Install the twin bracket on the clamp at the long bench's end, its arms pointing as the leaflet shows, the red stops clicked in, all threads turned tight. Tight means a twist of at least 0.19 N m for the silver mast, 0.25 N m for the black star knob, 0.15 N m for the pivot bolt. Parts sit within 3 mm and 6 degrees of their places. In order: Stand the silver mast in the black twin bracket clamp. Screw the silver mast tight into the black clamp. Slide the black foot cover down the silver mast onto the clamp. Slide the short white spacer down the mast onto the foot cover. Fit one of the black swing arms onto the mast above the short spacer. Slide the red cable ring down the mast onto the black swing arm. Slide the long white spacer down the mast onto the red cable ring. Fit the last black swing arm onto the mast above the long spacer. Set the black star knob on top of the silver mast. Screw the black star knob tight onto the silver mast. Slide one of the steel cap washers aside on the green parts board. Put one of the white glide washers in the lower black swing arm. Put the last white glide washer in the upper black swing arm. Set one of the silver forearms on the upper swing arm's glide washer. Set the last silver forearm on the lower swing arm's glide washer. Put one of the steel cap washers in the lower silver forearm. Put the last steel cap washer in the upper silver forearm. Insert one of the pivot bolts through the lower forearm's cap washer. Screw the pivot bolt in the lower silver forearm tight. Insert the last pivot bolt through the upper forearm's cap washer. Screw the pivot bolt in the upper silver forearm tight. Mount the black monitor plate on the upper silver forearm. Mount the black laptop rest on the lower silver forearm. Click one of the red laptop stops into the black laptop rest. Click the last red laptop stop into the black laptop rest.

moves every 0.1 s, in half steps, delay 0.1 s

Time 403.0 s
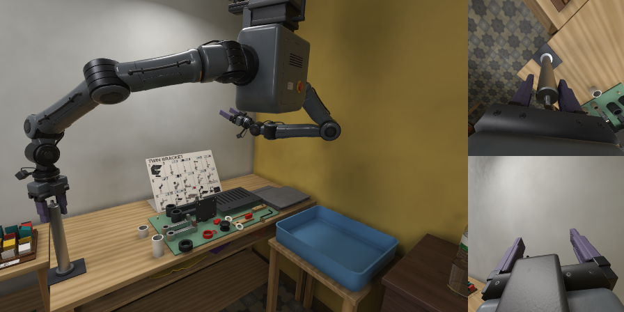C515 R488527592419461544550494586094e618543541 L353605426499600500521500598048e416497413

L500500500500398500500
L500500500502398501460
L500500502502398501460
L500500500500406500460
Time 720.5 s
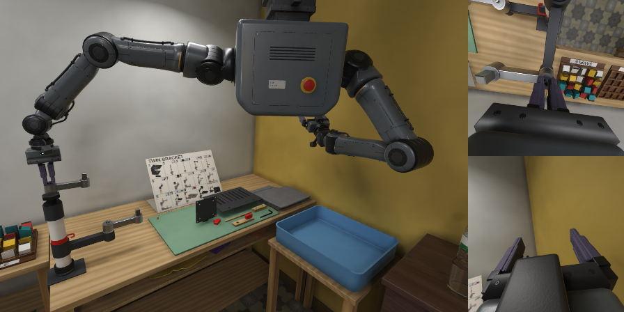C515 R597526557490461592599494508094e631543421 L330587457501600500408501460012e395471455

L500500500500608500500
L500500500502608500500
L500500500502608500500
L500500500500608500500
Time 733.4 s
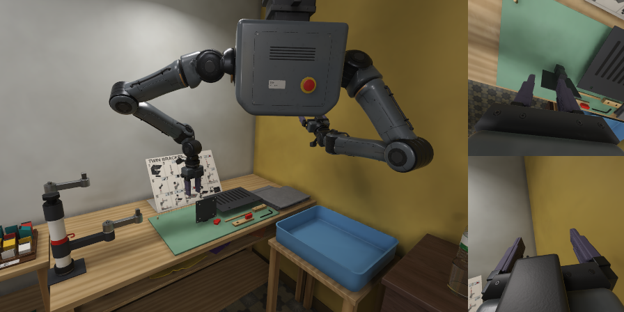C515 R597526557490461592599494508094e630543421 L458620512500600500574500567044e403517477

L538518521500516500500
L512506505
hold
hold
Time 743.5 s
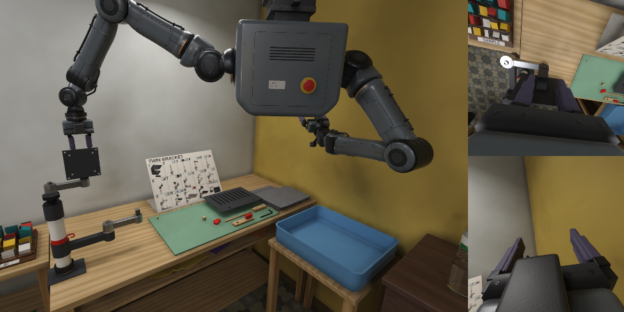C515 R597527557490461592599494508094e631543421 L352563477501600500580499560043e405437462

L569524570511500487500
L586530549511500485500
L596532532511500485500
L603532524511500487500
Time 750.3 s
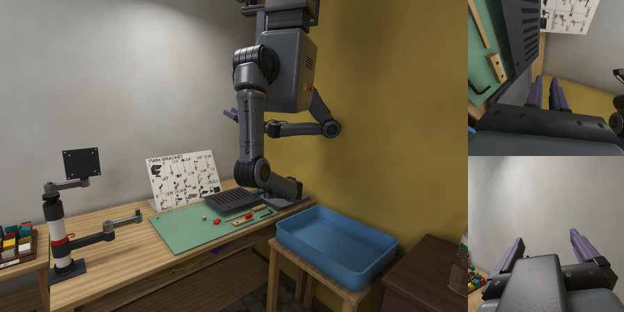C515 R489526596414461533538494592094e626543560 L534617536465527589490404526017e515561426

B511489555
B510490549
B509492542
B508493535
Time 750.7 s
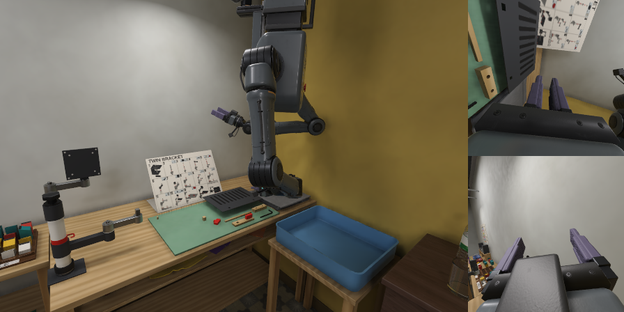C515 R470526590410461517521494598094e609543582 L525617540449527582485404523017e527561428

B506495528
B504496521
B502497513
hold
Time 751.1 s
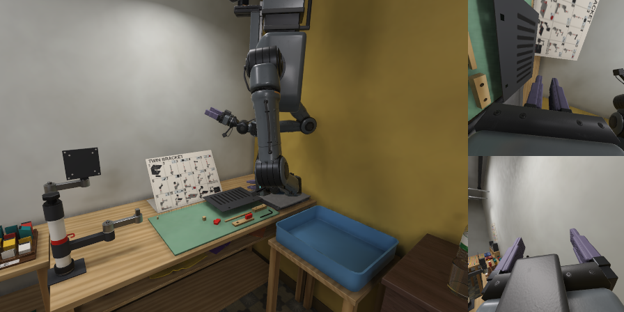C515 R463526587409461511515494599094e603543588 L522617540444527578484404522017e531561429

hold
hold
hold
hold
R500504500 L500504500
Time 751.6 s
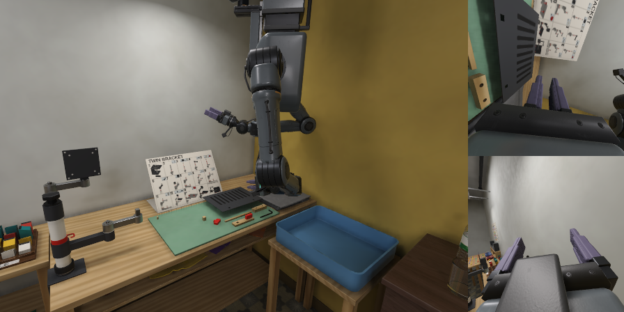C515 R463526587409461511515494599094e603543589 L522617540444527578484404522017e532561429

R500516500e500516500 L500516500e500516500
R500532500e500534500 L500530500e500534498
R500544500e500544500 L500544500e500544500
R500550500e500544498 L500552500e503544503
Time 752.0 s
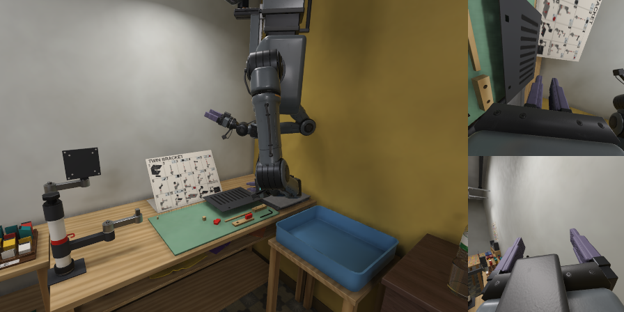C515 R463532587409461511515494599094e603549589 L522622540444527578484404522017e532567429

R500550500e500542498 L500550500e503542503
R500542500e500540500 L500542500e500540502
R500538500e500540500 L500538500e500540500
R500530500e500540502 L500530500e497540497
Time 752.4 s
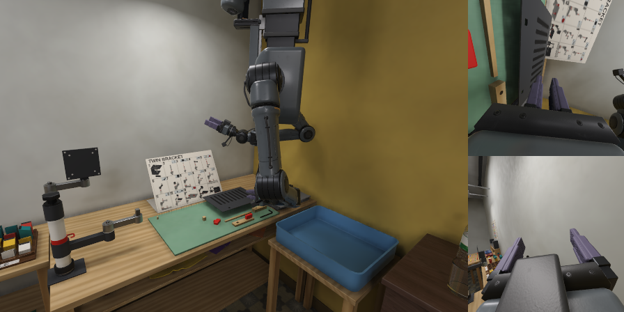C515 R463542587409461511515494599094e603558588 L521633540444527578484404522017e532576430

R500516500e500528502 L500516500e497528495
hold
hold
hold
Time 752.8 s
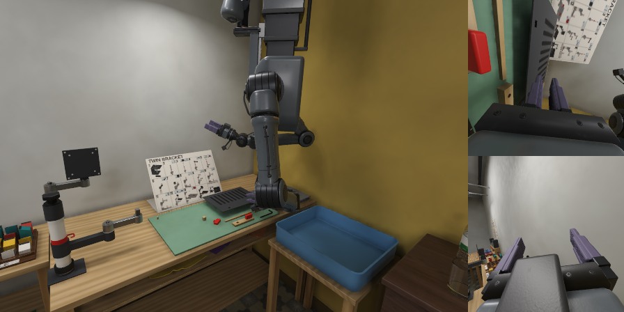C515 R463545587409461511515494599094e603562589 L522636540444527578484404522017e531580429

hold
L497528505
L493554512500498500500
L490554519
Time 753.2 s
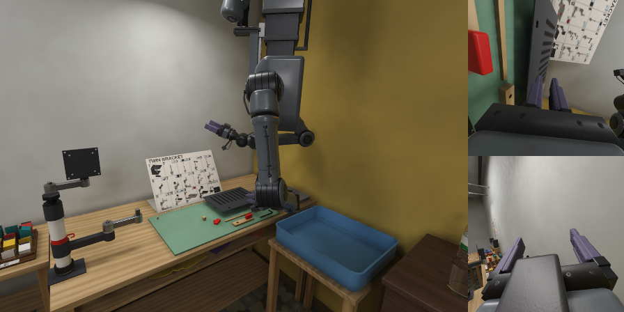C515 R463545587409461511515494599094e603562589 L521640541443527578484404522017e533581433

L488544519
L484530520
L482516521500500500500
L484504520505500503500
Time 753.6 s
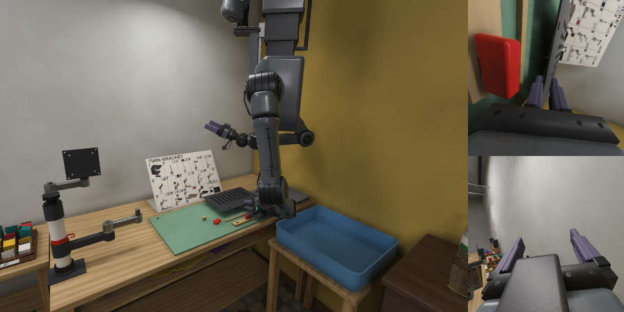C515 R463545587409461511515494599094e603562589 L518648545443527577484404522017e534582439

L487500515510500508500
L492492510518500514500
L499486504523500517500
L502488500515500513500
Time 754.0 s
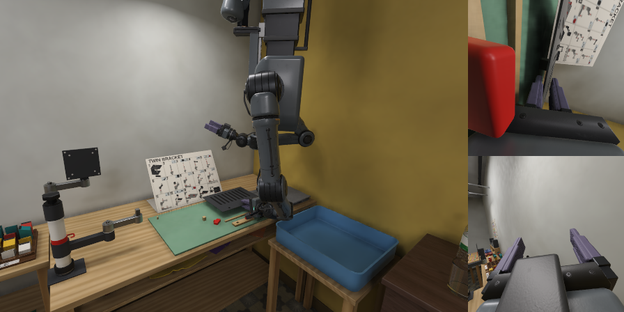C515 R463545587409461511515494599094e603562589 L516648548442517579490401514017e536582445

hold
hold
hold
L500500500500500500482
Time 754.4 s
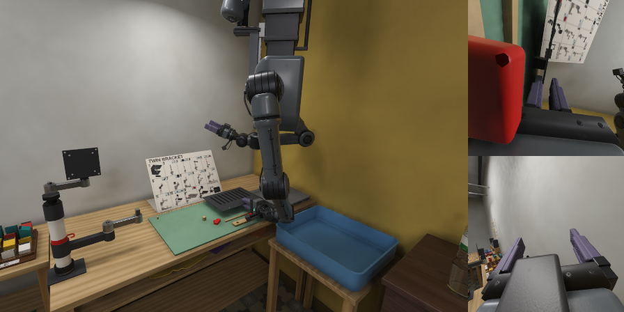C515 R463545587409461511515494599094e603562589 L516646548441509580495400507017e538582449

hold
hold
hold
hold
hold
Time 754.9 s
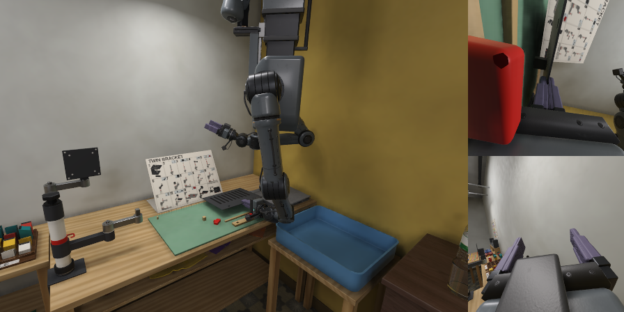C515 R463545587409461511515494599094e603562589 L516646548441509580495400507003e538582449

L500500500502500501500
L500498500505500505500
L500494500508500506500
L500488500511500510500
L500480500515500511500
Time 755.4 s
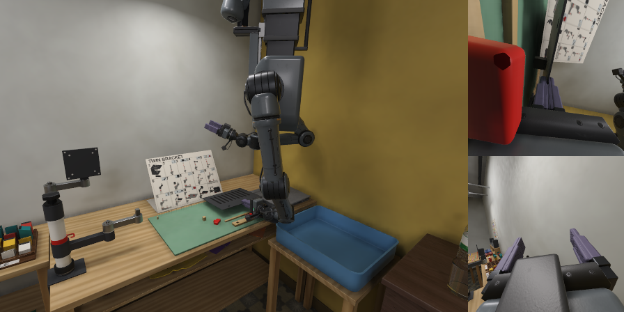C515 R463545587409461511515494599094e603562589 L516646548441508580495400506003e539582449

L498476499515498513500
L496472501
L497470503
L498480500
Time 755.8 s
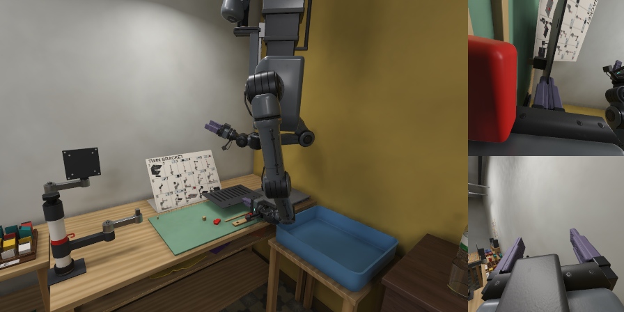C515 R463545587409461511515494599094e603562589 L516642548440500580500400500003e539582449

L500488500
hold
L498494500505500503500
L498496500505500505500
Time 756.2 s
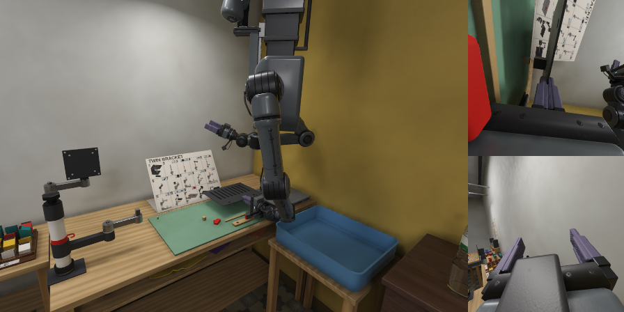C515 R463545587409461511515494599094e603562589 L516640548440500580500400500003e539582449

hold
hold
hold
L500496498505500503500
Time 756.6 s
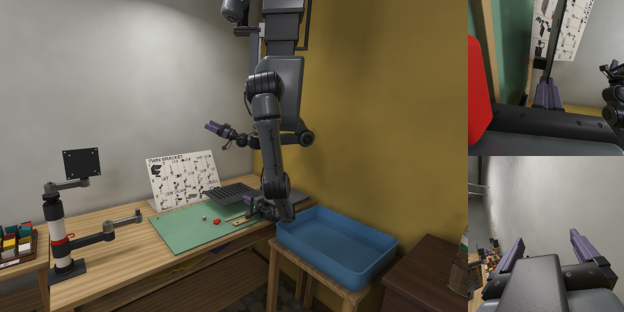C515 R463545587409461511515494599094e603562589 L516640549440499580501400499003e539582450

L498482499
L495458497
L484452483
L466462461e448500441
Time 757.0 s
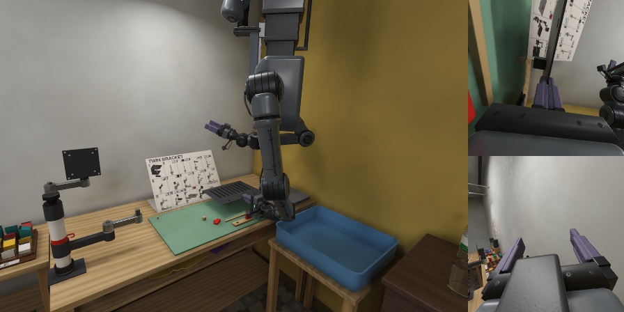C515 R463545587409461511515494599094e603562589 L516637548440499580500400499003e537582446

L450474446e443494438
L442478440503500505500
L442480440
L442480440
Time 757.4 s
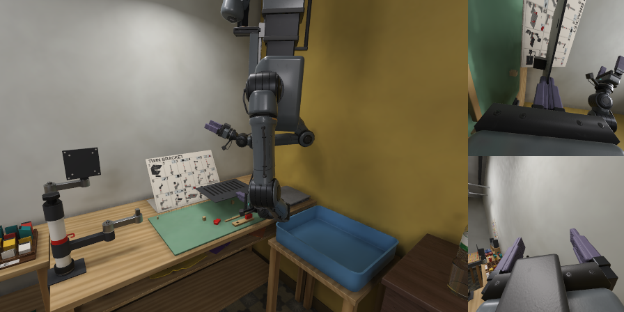C515 R463545587409461511515494599094e603562589 L504630536441499580501400499003e523580428

L442480438
L442480438503500503500
L442480438
L442482438e458468448
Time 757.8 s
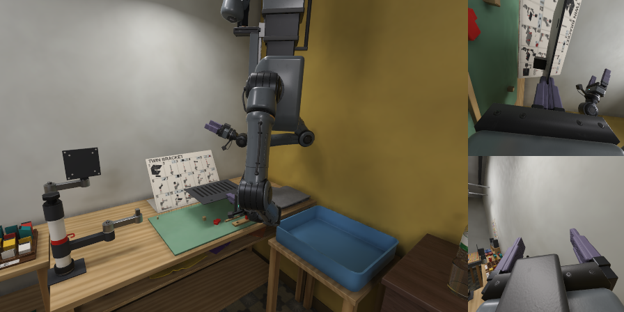C515 R463545587409461511515494599094e603562589 L492626523441499581501400499003e514574415

L442482438
L440480439
L442480440
L442482440
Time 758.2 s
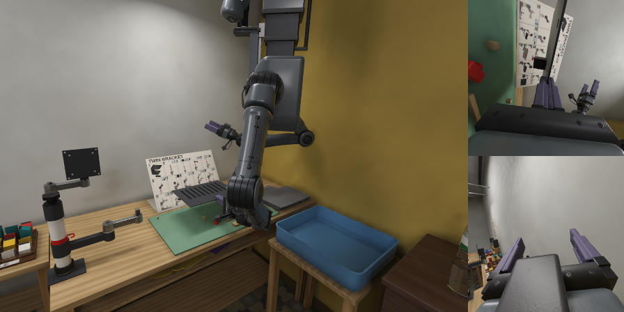C515 R463545587409461511515494599094e603562589 L479623509441499581501400499003e506567404

L440480439
L440480439501498504500
L442478438
L442478440e475458467
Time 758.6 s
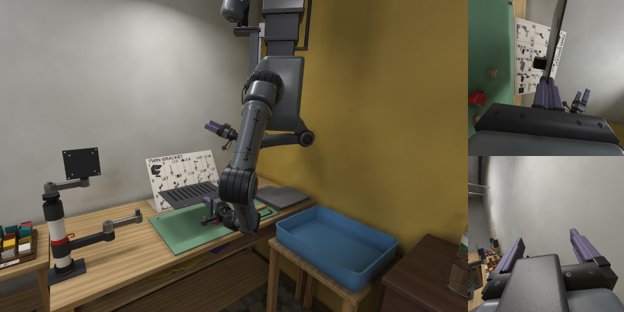C515 R463545587409461511515494599094e603562589 L467620497441499580501400500003e503560397

L440478441
L438476441
L440476441502500501500
L442476440
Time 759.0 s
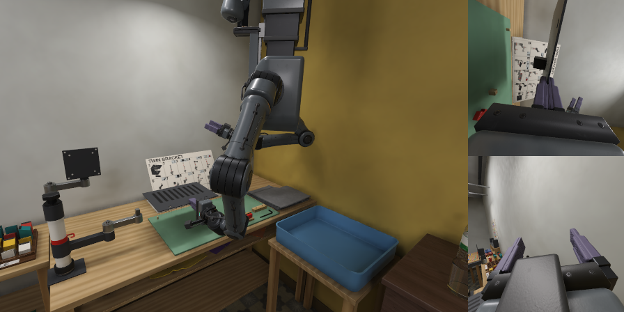C515 R463545587409461511515494599094e603562589 L453615483440499580501400500003e498549388

L440474441
L441474444
L439474443
L439472443
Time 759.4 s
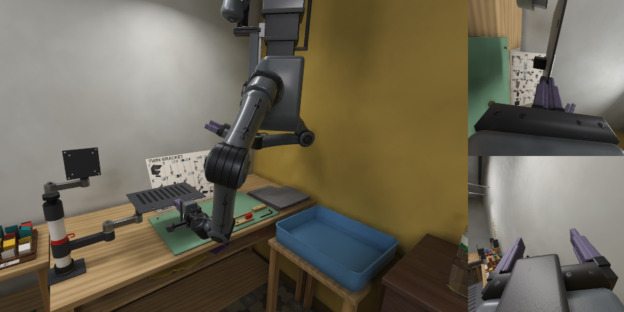C515 R463545587409461511515494599094e603562589 L440610470441500581500400500003e496541383

L439472443
L439472443
L442472446
L445474452
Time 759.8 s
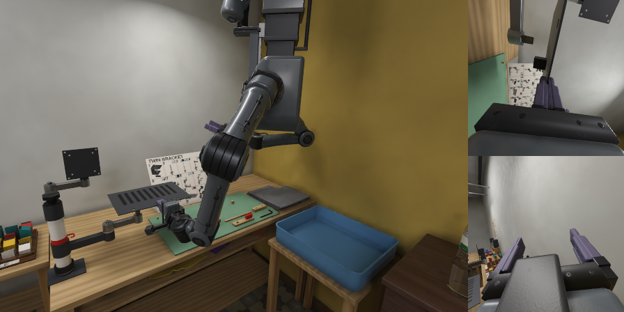C515 R463545587409461511515494599094e603562589 L426605457441500581500400500003e495536381

L460482464
L482488484
hold
hold
